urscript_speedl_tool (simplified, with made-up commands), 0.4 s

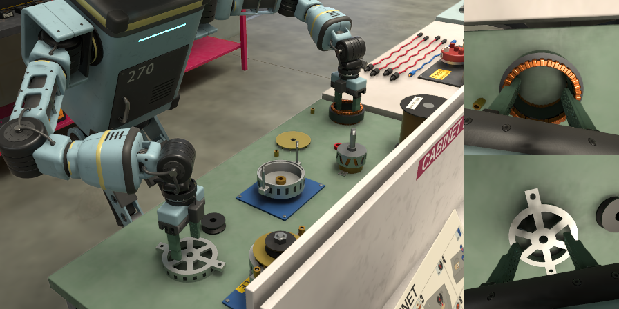R -134 728 855, 0 100 0, 44 0 90, 68. L 338 755 1516, 1 100 0, 57 -1 -82, 65. Base. Camera 784, -2 51 86, 100 5 0

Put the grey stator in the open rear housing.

right: speedl(in_tool([0.000, 0.000, 0.000, 0.00, 0.00, 0.00]), a=5)
right: rq_move(98)
left: speedl(in_tool([-0.059, 0.029, -0.134, 0.00, 0.00, 0.00]), a=5)
left: rq_move(84)
set_base([0.000, 0.000, 0.000])
